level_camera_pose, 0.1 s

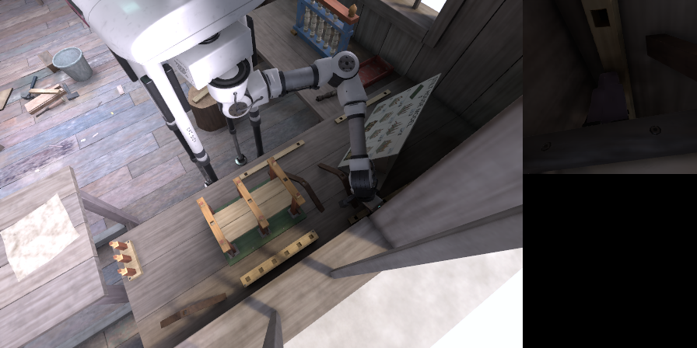R 369 926 279, 40 90 -18, -45 36 82, 0. Base. Camera 956, -6 90 43, 100 6 0
R592731320540590482455536582000 B500500500

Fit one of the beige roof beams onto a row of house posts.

R586732318540590482455536582000
